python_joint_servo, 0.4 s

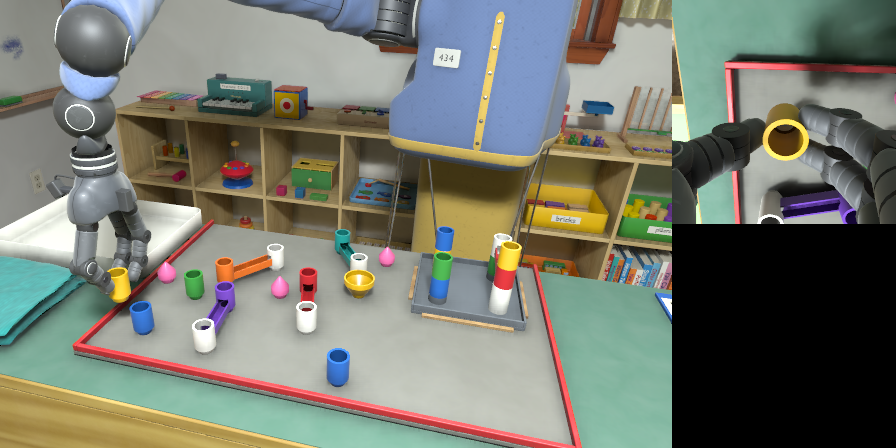R joints 107 37 -122 78 -71 16 -59, 907 -370 117, 1 -1 -100, -98 -18 -1, 22, tips 0 -24 175, 15 20 178, -15 20 178. Torso joints 632. Base. Camera 1354 229 548, -81 -38 -44, -44 90 3
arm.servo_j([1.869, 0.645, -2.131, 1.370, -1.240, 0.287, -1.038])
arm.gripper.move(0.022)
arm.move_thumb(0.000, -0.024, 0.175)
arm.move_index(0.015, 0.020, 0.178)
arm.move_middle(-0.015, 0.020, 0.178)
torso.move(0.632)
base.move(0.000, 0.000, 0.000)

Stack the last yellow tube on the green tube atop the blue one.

arm.servo_j([1.913, 0.644, -2.084, 1.572, -1.271, 0.257, -0.849])
arm.gripper.move(0.007)
arm.move_thumb(0.000, 0.000, 0.165)
arm.move_index(0.015, 0.002, 0.170)
arm.move_middle(-0.015, 0.002, 0.170)
torso.move(0.631)
